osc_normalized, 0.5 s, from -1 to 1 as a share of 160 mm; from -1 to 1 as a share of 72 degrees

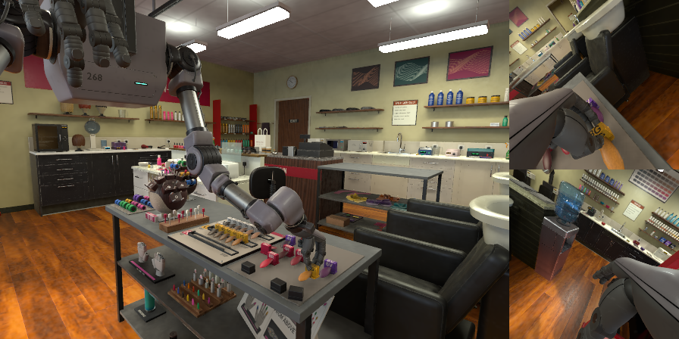R 541 -209 504, 6 12 -99, 100 3 7, 96, tips 15 -12 123, 26 105 124, 5 106 125, -16 106 122, -40 102 103. L 499 355 57, 1 -1 -100, -15 -99 1, 12, tips 15 -35 124, 22 -62 125, 5 -60 125, -11 -40 64, -27 -38 57. Base. Camera 891 -312 431, -68 72 -13, 73 69 1

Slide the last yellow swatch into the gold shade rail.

[0.000, 0.000, 0.000, 0.000, 0.000, 0.000, -1.00, 0.000, 0.000, 0.000, 0.000, 0.000, 0.000, 0.000, 0.000, 0.000, 0.000, 0.000, 0.000, 0.000, 0.000, 0.000, -0.641, 0.128, 0.196, -0.054, -0.027, 0.031, 1.00, 0.000, 0.000, 0.000, 0.000, 0.007, -0.004, 0.000, 0.000, 0.000, 0.000, 0.000, -0.025, 0.000, 0.000, -0.016, 0.000, 0.000, 0.000]
